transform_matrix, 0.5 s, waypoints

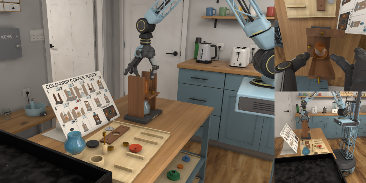R 695 0 1058, 0 0 -100, 100 -6 0, 66, tips 0 -46 176, 30 112 167, 0 43 178, -30 110 169. Camera 105 1268 1358, 43 -86 -28, -89 -45 1
matrix: 0.057 0.998 0.001 0.695 0.998 -0.057 0.000 0.000 0.000 0.001 -1.000 1.058; gripper: 0.066; thumb: 0.000 -0.046 0.176; index: 0.030 0.112 0.167; middle: 0.000 0.043 0.178; ring: -0.030 0.110 0.169

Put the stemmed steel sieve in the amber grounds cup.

matrix: 0.014 1.000 0.000 0.698 1.000 -0.014 0.000 0.011 0.000 0.000 -1.000 1.069; gripper: 0.056; thumb: 0.000 -0.039 0.176; index: 0.030 0.124 0.156; middle: 0.000 0.037 0.178; ring: -0.030 0.124 0.157
